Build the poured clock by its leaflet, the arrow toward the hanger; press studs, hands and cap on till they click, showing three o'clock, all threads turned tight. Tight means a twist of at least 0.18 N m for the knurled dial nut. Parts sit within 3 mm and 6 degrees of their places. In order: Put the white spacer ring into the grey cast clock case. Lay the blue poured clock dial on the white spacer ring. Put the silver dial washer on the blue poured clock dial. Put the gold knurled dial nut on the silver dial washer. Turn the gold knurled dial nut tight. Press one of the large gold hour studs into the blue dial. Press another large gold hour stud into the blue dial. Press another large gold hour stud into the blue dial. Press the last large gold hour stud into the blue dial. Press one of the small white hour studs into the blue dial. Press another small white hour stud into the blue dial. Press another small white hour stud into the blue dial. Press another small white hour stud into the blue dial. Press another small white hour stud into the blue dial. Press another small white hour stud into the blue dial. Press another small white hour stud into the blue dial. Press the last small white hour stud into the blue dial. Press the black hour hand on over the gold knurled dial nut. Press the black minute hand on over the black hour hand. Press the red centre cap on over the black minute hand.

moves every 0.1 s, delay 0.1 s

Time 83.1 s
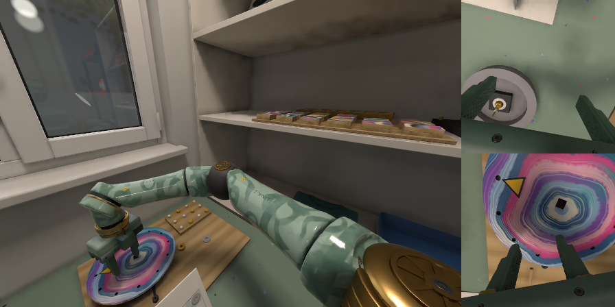C520 R425613328500600500537500593074e496549334 L391602244500600500434500425110e384548171

R490511529500500500532
R490516529
R492517522
R496513513
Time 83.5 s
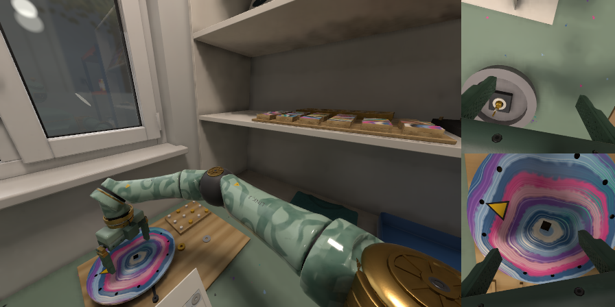C520 R421618339501600499537501593106e491553330 L391602244500600500434500425110e384548171

R499507506
hold
hold
hold
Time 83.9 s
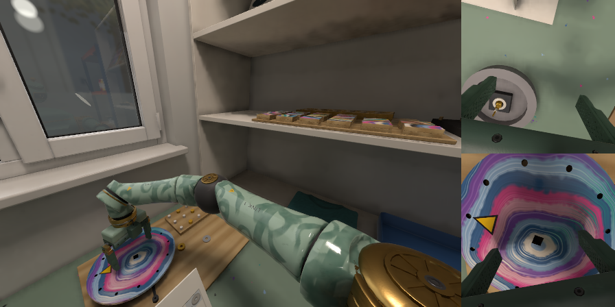C520 R420621342500600499537500593106e490554329 L391602244500600500434500425110e384548171

hold
hold
R501499500
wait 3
R501505498
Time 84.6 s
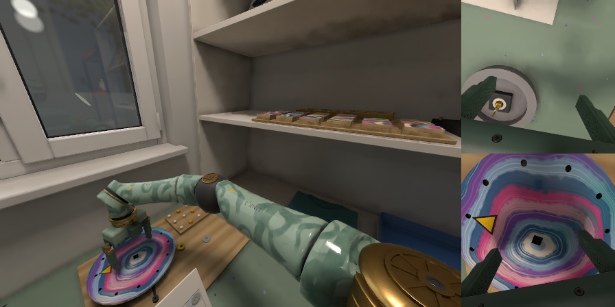C520 R420621342500600499537500593106e491554329 L391602244500600500434500425110e384548171

R501510497
R501512498
R501510499
R501508499
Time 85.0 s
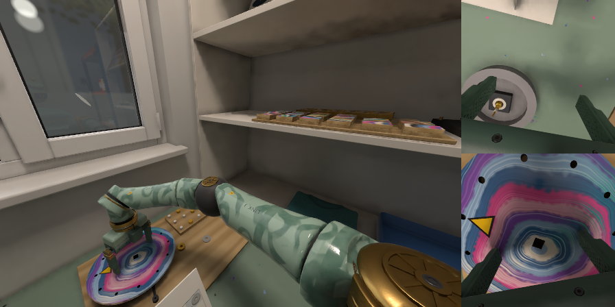C520 R420625341500600499537500593106e491556329 L391602244500600500434500425110e384548171

R501506500
hold
hold
hold
R501504500
